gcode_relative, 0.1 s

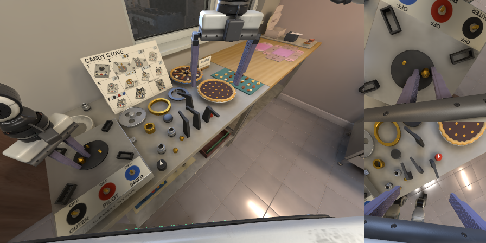R 490 -135 282, 0 0 -100, 0 -100 0, 128. L 347 333 86, 0 1 -100, -95 32 0, 31. Base. Camera 148 -6 491, 65 -5 -76, -7 -100 0

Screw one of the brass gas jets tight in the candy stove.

T2 G91 G1 X0.0 Y0.0 Z0.0 A-0.2 B0.0 C2.4 S31.0
